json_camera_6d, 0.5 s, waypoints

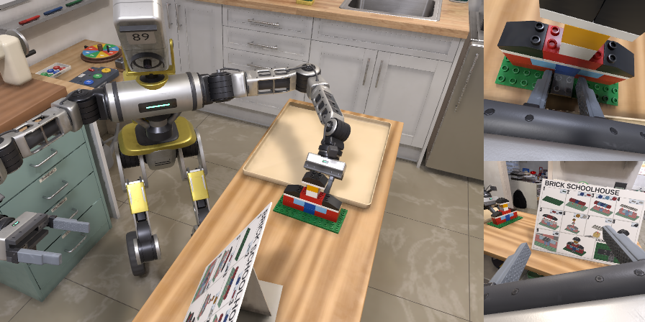R -334 158 780, 99 12 -3, -7 32 -95, 110. L 211 107 1158, -32 94 -7, -89 -28 35, 38. Base. Camera 818, 1 -79 -61
{"right": {"position": [-0.334, 0.158, 0.780], "rotation": [0.107, -0.940, -0.323, -0.068, 0.317, -0.946], "gripper": 0.110}, "left": {"position": [0.211, 0.107, 1.158], "rotation": [-0.313, -0.174, -0.934, -0.893, -0.281, 0.352], "gripper": 0.038}, "base": [0.000, 0.000, 0.000]}

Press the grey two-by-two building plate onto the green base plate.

{"right": {"position": [-0.335, 0.158, 0.780], "rotation": [0.107, -0.940, -0.323, -0.069, 0.317, -0.946], "gripper": 0.110}, "left": {"position": [0.212, 0.093, 1.150], "rotation": [-0.313, -0.174, -0.934, -0.893, -0.281, 0.352], "gripper": 0.038}, "base": [0.000, 0.000, 0.000]}
